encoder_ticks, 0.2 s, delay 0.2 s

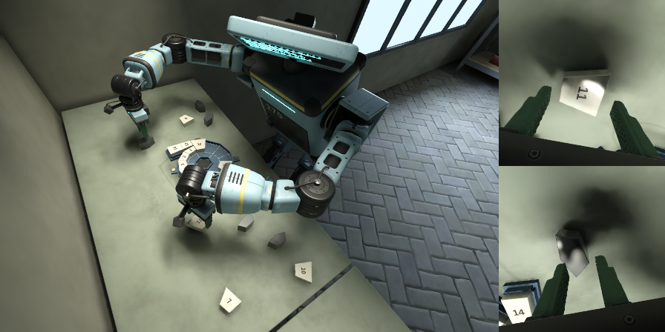R joints 122 51 -94 85 -87 89 -144, 572 -345 75, 0 0 -100, -4 -100 0, 33. L joints 118 21 -93 72 92 -87 -115, 602 114 53, 0 -2 -100, 23 -97 2, 71. Torso joints 393. Base. Camera 746 449 768, -46 -43 -78, -75 65 8
3433,2628,975,3013,1053,3056,409,33,3391,2282,995,2870,3092,1061,736,71,393,0,0,2048

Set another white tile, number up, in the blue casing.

3433,2627,975,3013,1053,3057,408,33,3388,2283,994,2869,3089,1063,734,71,393,0,0,2048
